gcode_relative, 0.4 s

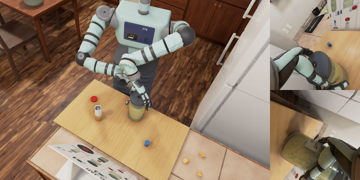R 483 108 1006, 91 1 -41, -1 100 0, 81, tips 12 -21 97, 18 100 97, 3 101 99. L 490 105 1098, 0 1 -100, -47 -88 -1, 81, tips 13 10 103, 18 -91 102, 2 -91 103. Base. Camera 1126 164 1930, -63 -8 -77, -24 97 10

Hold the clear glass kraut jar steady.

T1 G91 G1 X0.8 Y1.1 Z-0.9
T1 M100 (index) 0.0 -1.2 1.6
T1 M100 (middle) 0.0 -0.7 1.2
T2 G91 G1 X-0.5 Y-0.1 Z0.1 A0.1 B0.0 C-2.8 S73.0
T2 M100 (thumb) 1.1 -0.2 0.2
